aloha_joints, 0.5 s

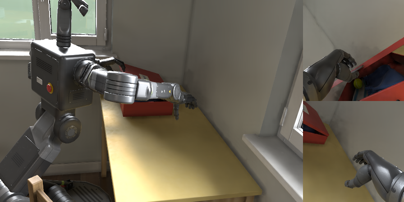R joints 58 119 -69 129 84 -16 14, 360 -440 202, 31 5 -95, 94 13 31, 76, tips 15 1 125, 21 92 125, 4 92 126, -13 93 122, -28 94 107. L joints 18 52 -28 135 11 -29 42, 459 123 197, 64 -41 -65, -55 36 -76, 20, tips 15 -29 125, 21 -64 125, 4 -64 125, -13 -65 122, -28 -66 109. Torso joints 246. Base. Camera -631 -1175 818, 66 62 -43, 71 -70 8
[0.314, 0.912, -0.494, 2.351, 0.187, -0.512, 0.738, 0.21, 0.015, -0.029, 0.125, 0.021, -0.064, 0.125, 0.004, -0.064, 0.125, -0.013, -0.065, 0.122, -0.028, -0.066, 0.109, 1.019, 2.084, -1.207, 2.258, 1.468, -0.274, 0.248, 0.79, 0.015, 0.001, 0.125, 0.021, 0.092, 0.125, 0.004, 0.092, 0.126, -0.013, 0.093, 0.122, -0.028, 0.094, 0.107, 0.246, 0.000, 0.000, 0.000]

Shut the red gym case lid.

[0.159, 0.869, -0.452, 2.300, 0.083, -0.384, 0.724, 0.22, 0.015, -0.029, 0.124, 0.021, -0.065, 0.125, 0.004, -0.064, 0.125, -0.013, -0.065, 0.122, -0.028, -0.067, 0.109, 1.019, 2.084, -1.207, 2.258, 1.466, -0.274, 0.248, 0.79, 0.015, 0.001, 0.125, 0.021, 0.093, 0.125, 0.004, 0.092, 0.126, -0.013, 0.093, 0.122, -0.028, 0.094, 0.107, 0.246, 0.000, 0.000, 0.000]
